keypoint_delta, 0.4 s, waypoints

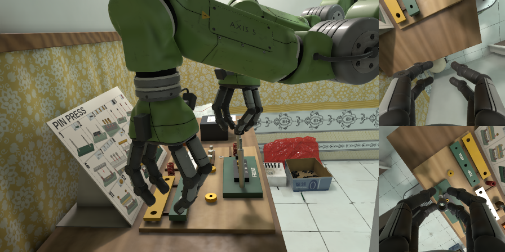R 93 220 657, -13 98 -14, -78 -1 63, 20, tips 18 -18 147, 18 18 146, -18 19 147, -18 -18 147. L -46 225 374, 0 100 0, 87 0 -50, 34, tips 18 25 146, 18 -25 147, -18 -25 146, -18 25 146. Base. Camera 420, -3 31 95, 100 9 0

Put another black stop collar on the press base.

R481594472537502547543504540t500500500i500500501m500495499r500504499 L500500500504500498496500503t500501500i500500500m500500500r500500500 B500500500
